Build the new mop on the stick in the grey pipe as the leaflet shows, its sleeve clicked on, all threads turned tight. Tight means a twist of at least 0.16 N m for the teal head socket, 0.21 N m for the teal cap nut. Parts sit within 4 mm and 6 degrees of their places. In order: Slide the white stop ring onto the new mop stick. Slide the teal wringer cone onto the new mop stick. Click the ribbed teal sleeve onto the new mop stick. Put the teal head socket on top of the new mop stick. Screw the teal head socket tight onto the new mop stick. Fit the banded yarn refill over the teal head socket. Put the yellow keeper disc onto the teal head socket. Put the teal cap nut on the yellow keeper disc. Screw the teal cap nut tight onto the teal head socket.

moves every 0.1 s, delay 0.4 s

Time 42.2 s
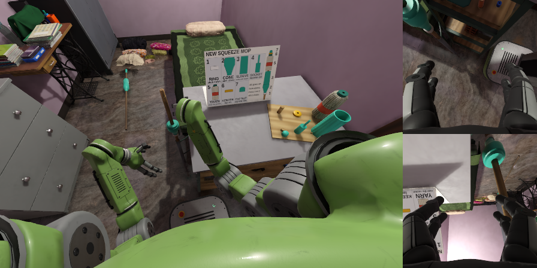C559 R484634369488571569401496486096t518444647i518556647m482556647r482444647e527638278 L437665309535591522552501415126t518574647i518426647m482426647r482574647e449639233

R565503504498513499500e515502498
R565503500498513499500e515502498
R565504496497514499500
R564505493497514499500
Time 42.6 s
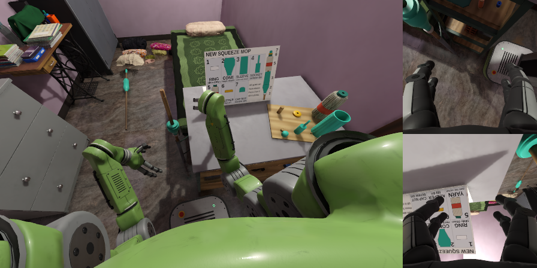C559 R510634374500574568400497503096t518444647i518556647m482556647r482444647e534638279 L437666309535591522553500415126t518574647i518426647m482426647r482574647e449639233

R564505489498514499500
R563506485498514499500
R562506482497514500500
R560506478497515500500
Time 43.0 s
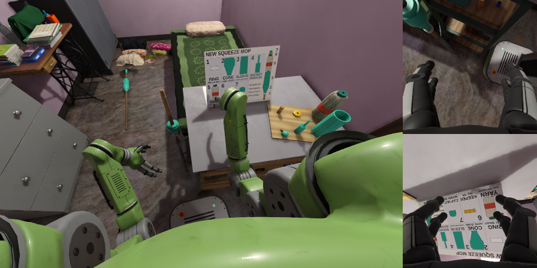C559 R534635374511576565402498519096t518444647i518556647m482556647r482444647e540639278 L437665309535591522552501415126t518574647i518426647m482426647r482574647e449639233

R559506474497515500500
R558506470497515500500
R555506468497515501500
R551506466497515501500
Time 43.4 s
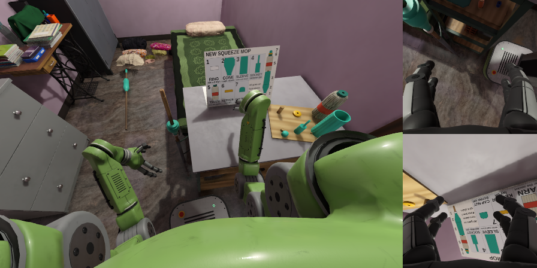C559 R563638368523578558408498539096t518444647i518556647m482556647r482444647e545640275 L437665310535591522552501415126t518574647i518426647m482426647r482574647e449639233

R542505468497513500500
R531504474498510500500
R519502484499506500500
R508500493
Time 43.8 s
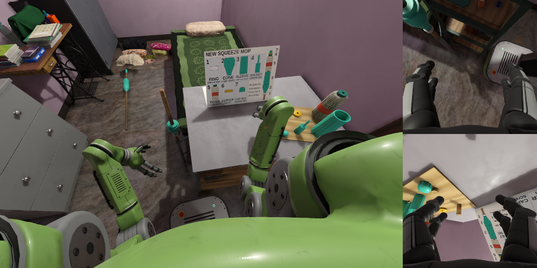C559 R586641356533581549418499557096t518444647i518556647m482556647r482444647e549641270 L437665310535591522552500415126t518574647i518426647m482426647r482574647e448639233

hold
hold
R500500499
hold
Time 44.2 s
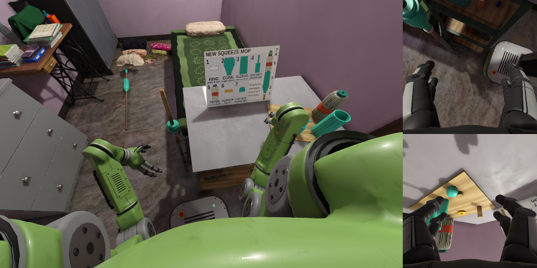C559 R598642347538582543425499566096t518444647i518556647m482556647r482444647e550641267 L437665310535591522552501415126t518574647i518426647m482426647r482574647e448639234

R500498499 L500498499
R500493499e500494501 L500493499e501491499
R500486499e500487500 L500487499e501484499
R500479499e500480500 L500480499e500479499
R500474499e501477502 L500475498e500477501
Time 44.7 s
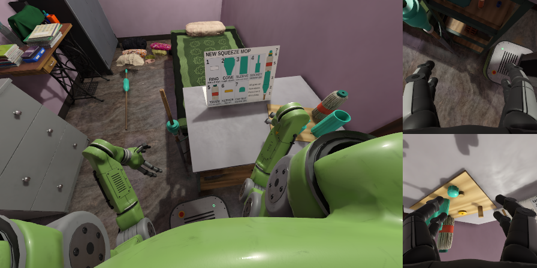C559 R598643346538582543425500566096t518444647i518556647m482556647r482444647e550641267 L437665310535591522552501415126t518574647i518426647m482426647r482574647e448639233

R500471499e501475503 L499471499e499475501
R499472499e501475502 L499472499e499475501
R500476499e500476500 L500475499e500476500
R500476499e500476500 L500476499e500476500
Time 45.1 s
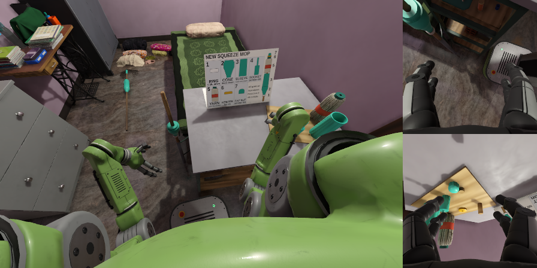C559 R598642346538582543425500566096t518444647i518556647m482556647r482444647e550640267 L437665310535591522552501415126t518574647i518426647m482426647r482574647e448637233

R500477499e499476499 L500477499e500476500
R500476499e499476499 L500477499e500476500
R500475499e500476500 L500475499e500476500
R500474498e500476500 L500475499e500476500
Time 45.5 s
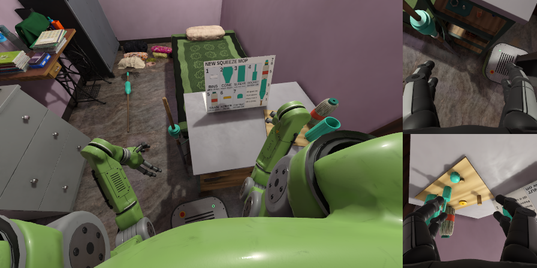C559 R598641347538582543425500566096t518444647i518556647m482556647r482444647e550641268 L437664310535591522553501415126t518574647i518426647m482426647r482574647e448638234

R500475498e500477500 L500476499e500476500
R500478499e499478499 L500478499e500477499
R500483499e498479497 L500482499e501479499
R499489499e498485496 L500489499e501486498
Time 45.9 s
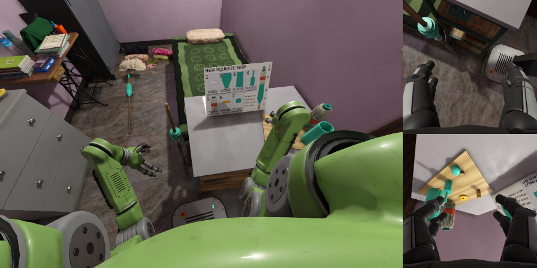C559 R598641347538582543425500566096t518444647i518556647m482556647r482444647e550641268 L437664310535591522552501415126t518574647i518426647m482426647r482574647e448638234

hold
hold
L500499499
hold
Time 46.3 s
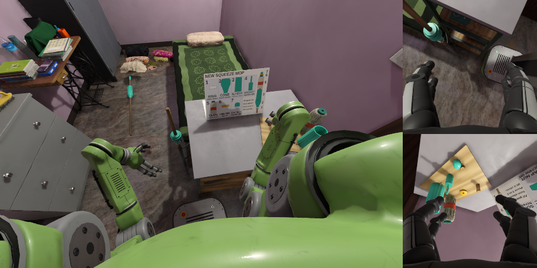C559 R598642347538582543425500566096t518444647i518556647m482556647r482444647e550641267 L437665310535591522553500415126t518574647i518426647m482426647r482574647e448638233

hold
R512501498500502500500t500503500i500497500m500497500r500503500
R524503498500505500500t500507500i500494500m500494500r500506500
R538506497500507500500t500502500i500499500m500499500r500501500
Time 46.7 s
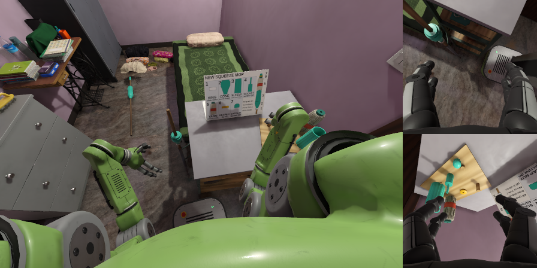C559 R598643347538582543425500566096t518444647i518556647m482556647r482444647e550641267 L437666310535591522553501415126t518574647i518426647m482426647r482574647e449638233

R547509497500509500500t500503500i500496500m500496500r500504500
R554510497500510500500t500498500i500501500m500500499r500499500
R557509497500511500500
R557509496500511500500m500501500
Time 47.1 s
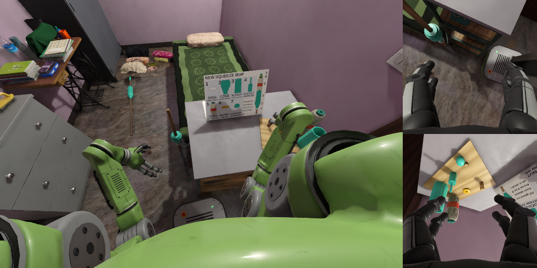C559 R604644346540582541428500570088t518448647i518553647m482553647r482448647e551641268 L437666310535591522552501415126t518574647i518426647m482426647r482574647e449638233

R556509496500511499500
R553509496500511499500
R549508497501510499500
R538506498501507499500
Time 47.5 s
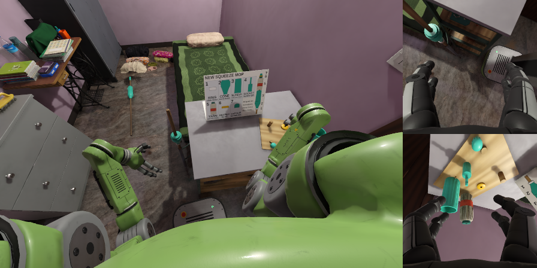C559 R626648345544583535439500579089t518447647i518553647m482552646r482448647e558640273 L437666310535591522552501415126t518574647i518426647m482426647r482574647e448638233

R526504498501505498500
R513501498500503499500
hold
R499498498
